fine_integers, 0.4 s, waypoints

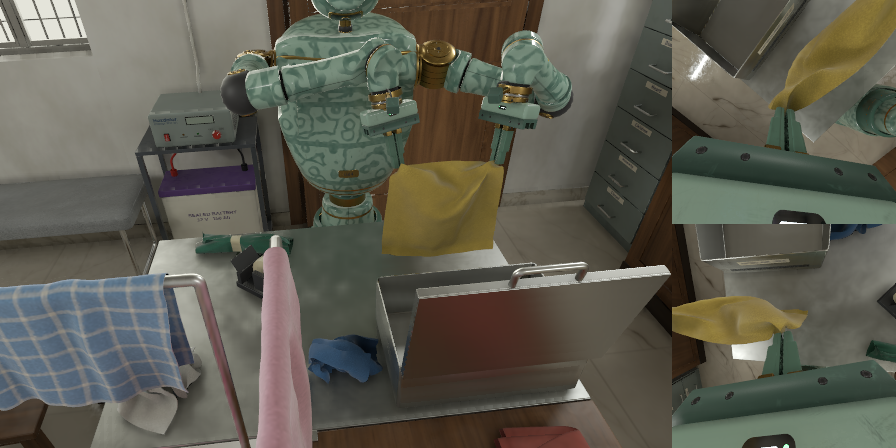R 453 95 286, 24 19 -95, 30 -95 -11, 2. L 454 311 286, 24 -14 -96, -83 -54 -13, 2. Base. Camera 1332 -43 769, -81 0 -59, 2 100 -3
45290,9534,28559,-29305,-4244,-4011,185,45380,31143,28590,27138,-15045,4406,237,0,0,0

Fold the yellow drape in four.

49612,3913,27609,-29903,-3867,-4194,288,49753,25346,27635,27782,-14138,4709,312,1,16,-3
